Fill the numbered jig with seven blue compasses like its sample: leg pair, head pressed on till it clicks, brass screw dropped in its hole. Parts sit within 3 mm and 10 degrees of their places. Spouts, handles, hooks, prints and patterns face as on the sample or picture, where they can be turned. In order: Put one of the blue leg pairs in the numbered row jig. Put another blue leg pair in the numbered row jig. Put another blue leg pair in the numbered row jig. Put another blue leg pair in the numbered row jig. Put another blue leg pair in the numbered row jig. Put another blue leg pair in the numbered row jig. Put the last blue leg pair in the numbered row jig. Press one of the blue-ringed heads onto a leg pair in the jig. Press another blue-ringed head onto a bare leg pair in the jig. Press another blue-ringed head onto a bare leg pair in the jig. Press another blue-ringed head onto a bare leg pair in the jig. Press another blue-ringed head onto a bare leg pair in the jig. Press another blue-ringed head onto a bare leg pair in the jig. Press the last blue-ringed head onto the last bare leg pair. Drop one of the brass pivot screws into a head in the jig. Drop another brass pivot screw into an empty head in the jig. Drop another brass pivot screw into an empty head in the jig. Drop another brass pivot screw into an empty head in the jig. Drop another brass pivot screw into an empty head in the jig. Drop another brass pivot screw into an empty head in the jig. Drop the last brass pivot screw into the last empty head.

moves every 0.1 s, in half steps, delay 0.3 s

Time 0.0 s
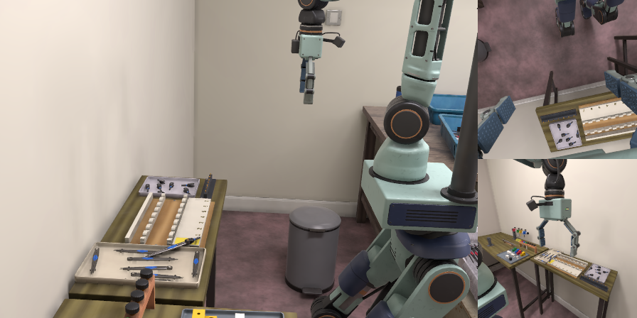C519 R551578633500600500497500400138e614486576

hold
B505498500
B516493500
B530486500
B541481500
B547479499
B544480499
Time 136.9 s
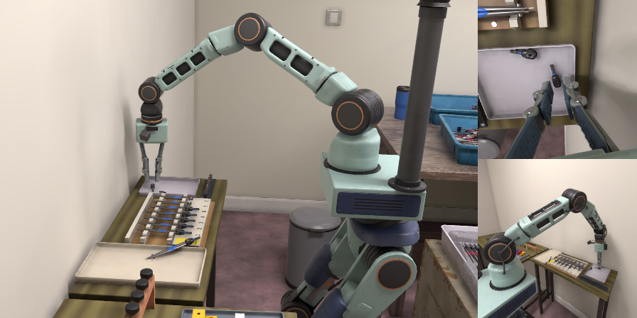C519 R437651651498600509401500483018e511534629

hold
hold
R500500500500500500482
hold
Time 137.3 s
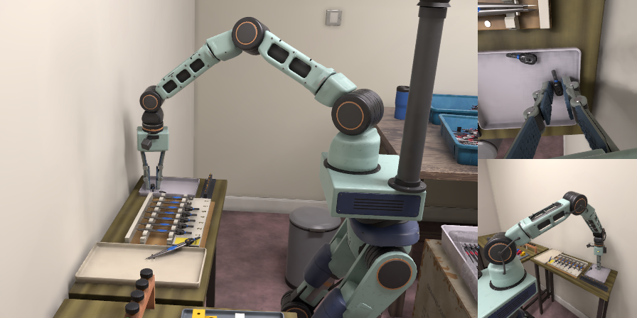C519 R437655651498600509402500482018e510536630

hold
hold
hold
hold
R500498500
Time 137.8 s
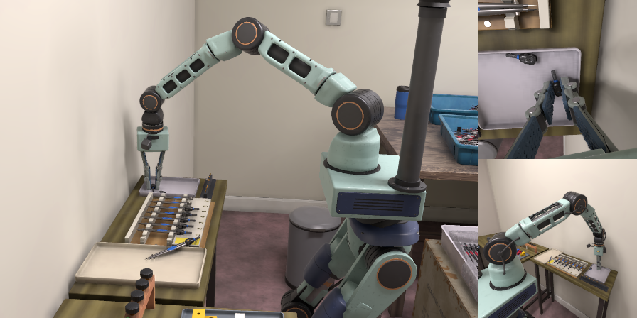C519 R437655651498600509402500482013e510536630

R500486500
R502468499500496500500
R512442489499478498500e530462508
R527428476497456500500
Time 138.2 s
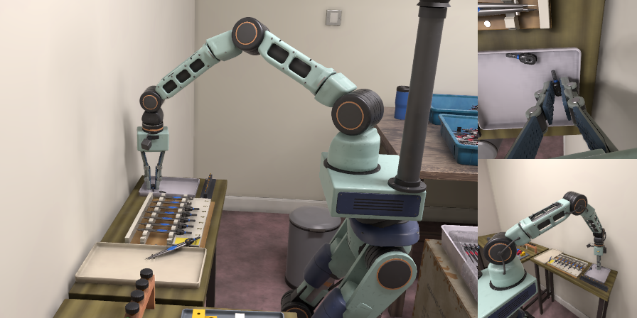C519 R437655651498600509402500482013e510535629

R556446451496438498500
R582472425495430496500
R594490411495426493500
R594498411495428493500
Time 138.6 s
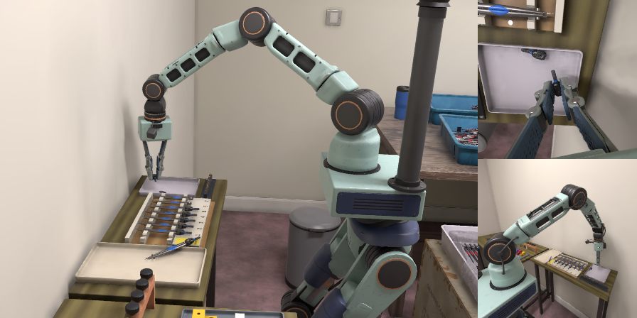C519 R441643647496600508408499460013e519524631

R594504411497428492500e545464498
R589508415497428492500
R575530430497432492500
R553550447497442492500
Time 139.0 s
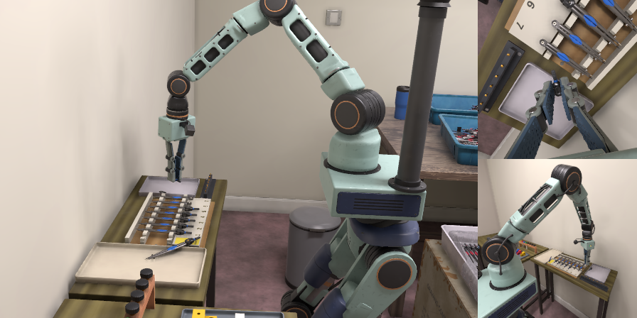C519 R462641628496600503443500418013e531511629

R530552469498460494500
R512536489499476498500
R502518499
R500506500500498500500
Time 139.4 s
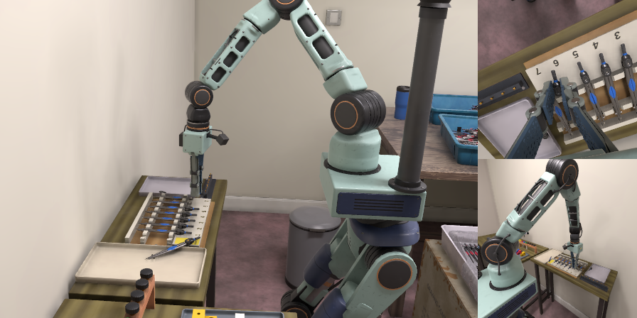C519 R476648614500600501488501401013e531512629

hold
hold
hold
R496500501
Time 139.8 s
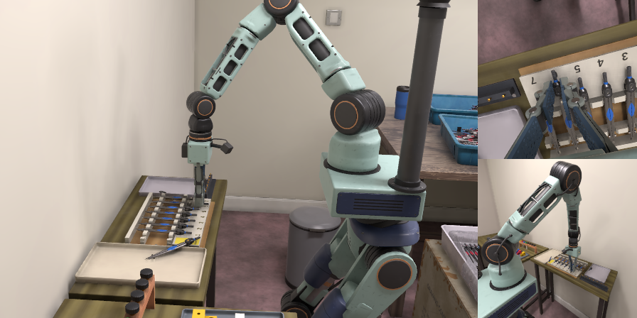C519 R477651613501600501495501400013e529513630

R493504500
R494508499
R499510498
R500500500
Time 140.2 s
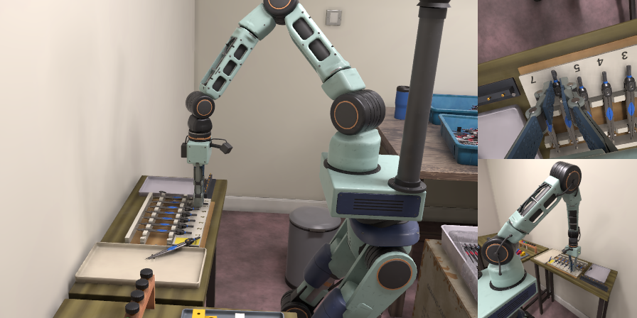C519 R476652613501600501495501400013e529514630

hold
hold
hold
hold
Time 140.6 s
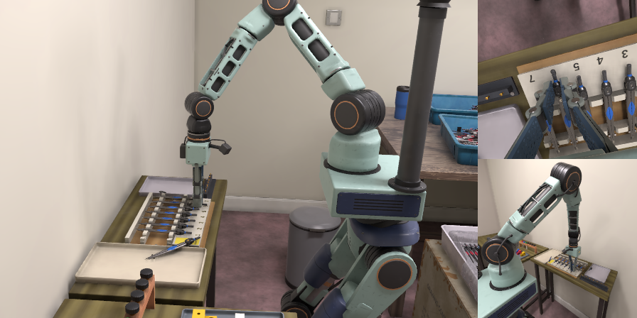C519 R476652613501600501495501400013e529514630

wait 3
R498500501
R494500502
R490500500
R487500499
R488500501
R488500501
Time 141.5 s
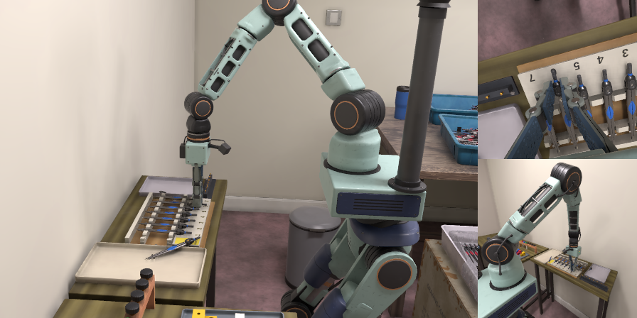C519 R475652613501600501495501400013e528515630

R488500501
R488500501
R488500501
R488500501
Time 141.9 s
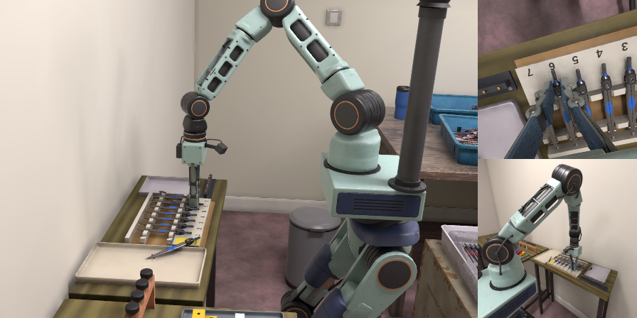C519 R472652613501600501495501400013e527516630

hold
hold
R500500500500500500500
hold
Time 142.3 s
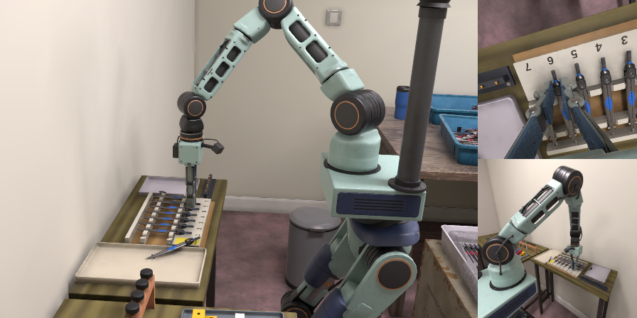C519 R471652614501600501495501400013e526517630

hold
hold
R500500500500500500510
R500500500500500500505
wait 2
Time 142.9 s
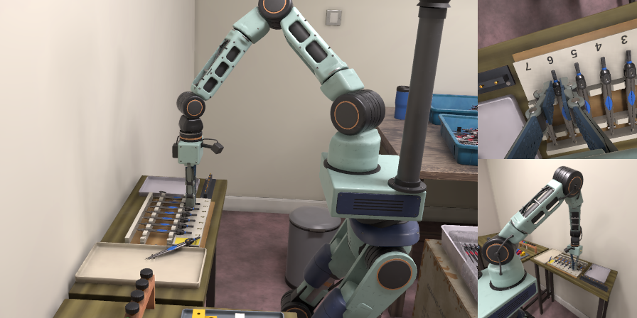C519 R471652614501600501495501400013e526517630

R500498500
R497486500
R494470502
R483454517500504503500
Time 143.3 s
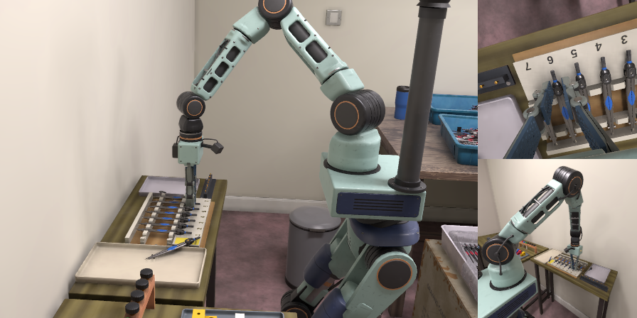C519 R471652614501600501495501400018e526517630

R467446536500512507500
R444460562500516507500
R425486580501518509500
R421510586501518509500e478546535
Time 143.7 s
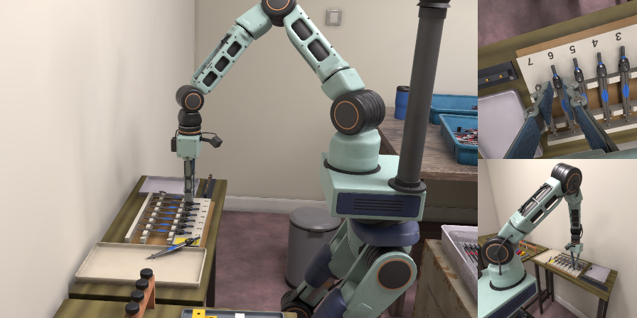C519 R468644616500600501492501400018e530513630

R426524579501516509500e473552534
R452536554500512507500
R479540522502508506500
R495526503
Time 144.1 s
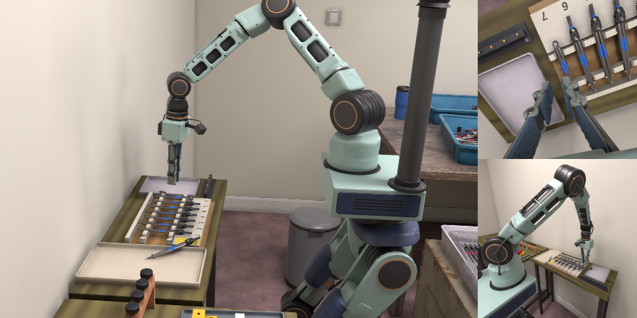C519 R452642633494600502479500402018e526522637

R500508500501502502500
hold
hold
R498510518498500494500
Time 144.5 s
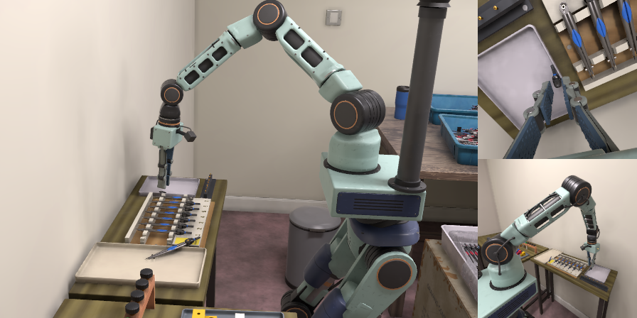C519 R448648638491600502474500403018e524525638

R497518534496498488500
R498524528496498488500
R498522511499496491500
R495512503501476494500
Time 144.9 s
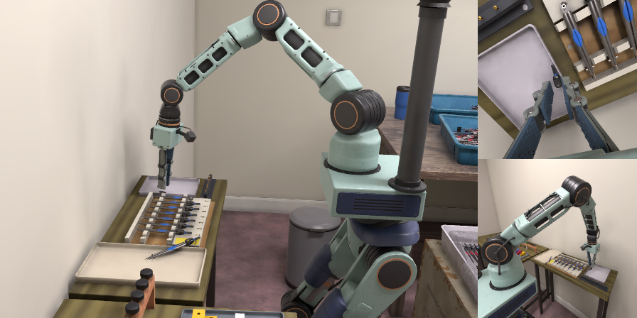C519 R448650641494600502474500404018e522529640

R496504508502452499500
R497502510500444500500
R495504511500440500500e508520521
R493504507501440502500e507520520
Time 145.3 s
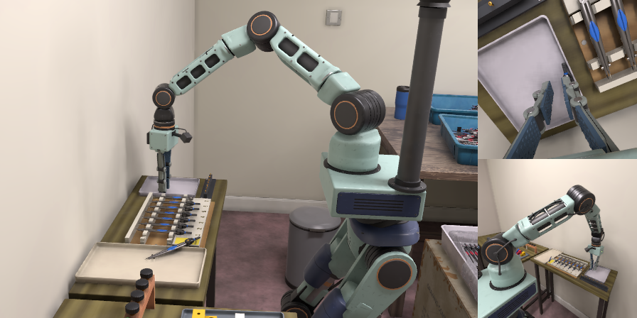C519 R447653644500600500492500400018e520535642

R495502511503442500500e506516515
R494502509503442500500
R494500509501450502500
R501488502498482504500
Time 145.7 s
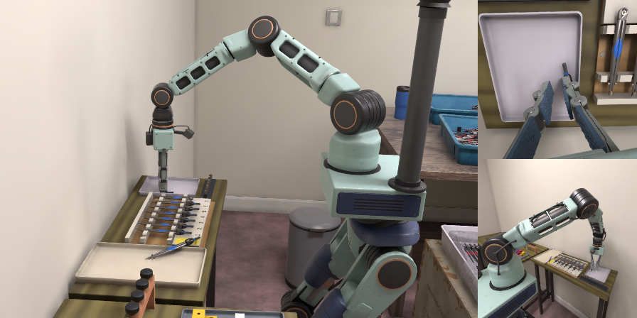C519 R446653645500600500530500405018e521539646

R508474494496512508500
R516476484494530512500
R521490481494536512500
R515498487496524508500
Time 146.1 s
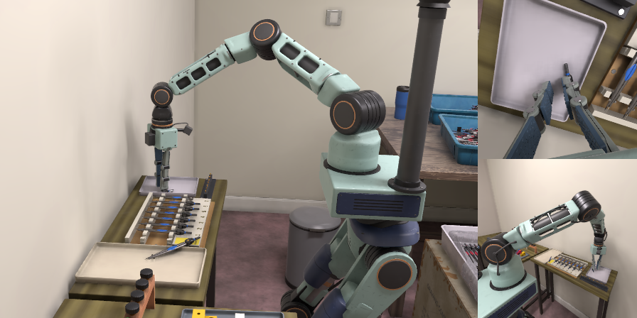C519 R445651646498600499552500415018e524537648

hold
hold
hold
hold
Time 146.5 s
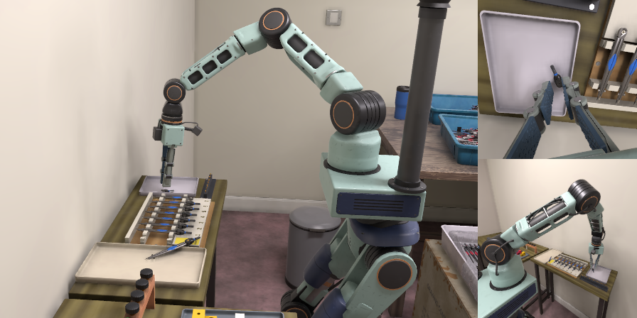C519 R449649643490599497534500406018e529531648

R515502507503490493492
R525506514505480487500
R521520512506480488500
R512532506506482491500e483526504
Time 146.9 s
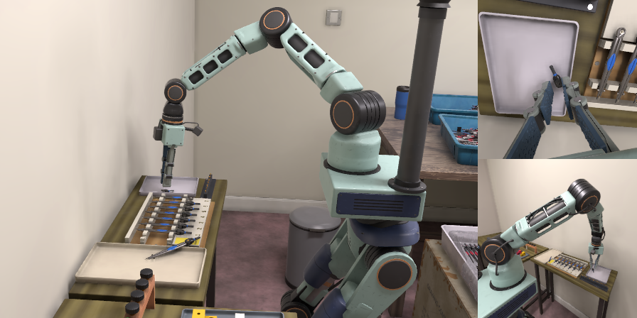C519 R449649643491600497535500407018e529531648

R504530502
R500520500500498497500
R500510500
R500502500500500500500
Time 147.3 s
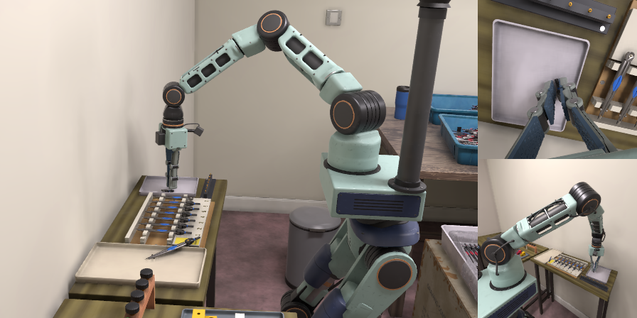C519 R453654645499600500548500412010e526536649

hold
hold
R500500500500500500497
hold
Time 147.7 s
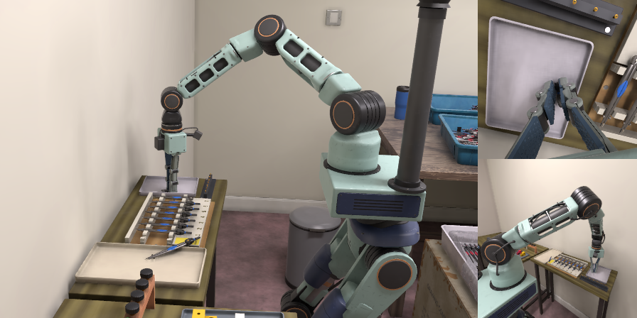C519 R453656646500600500548500412010e526536649

hold
hold
hold
hold
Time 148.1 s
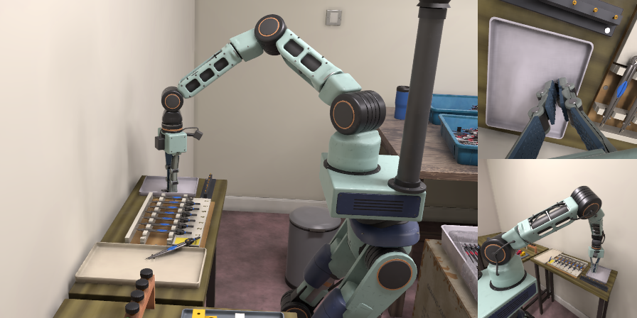C519 R453656646500600500548500412005e526536649

hold
R499500508
R499500516
R501500512
R501500504
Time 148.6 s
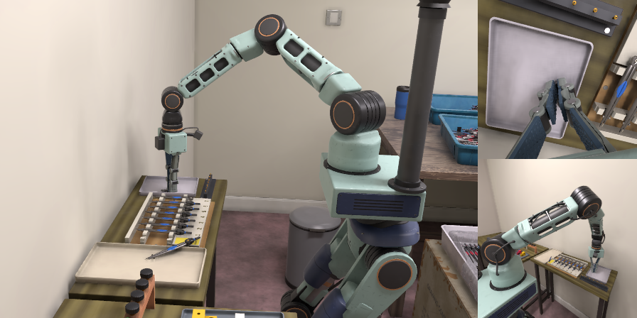C519 R453656646500600500548500412005e526537649

hold
hold
R500500500500500500512
R500498500
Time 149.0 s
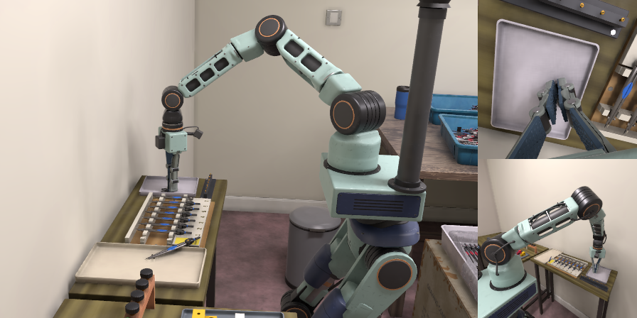C519 R453656648500600500548500412005e526537649

hold
hold
R500494500
R500484500
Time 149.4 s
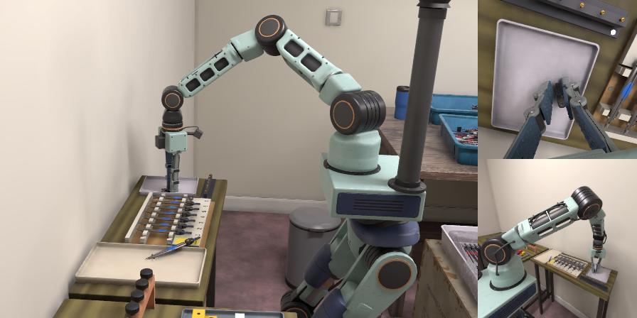C519 R453655648500600500548500412018e526537649

R496474498500500503500
R491468494496500508500
R486474490494500512500
R481486487494500512500
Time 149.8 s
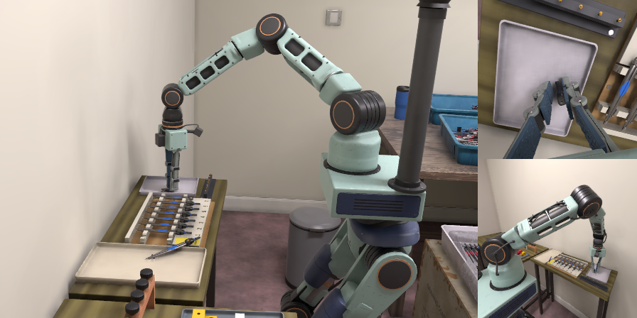C519 R453652648499600500548500412018e527535649

R482496488496500508500
hold
hold
hold
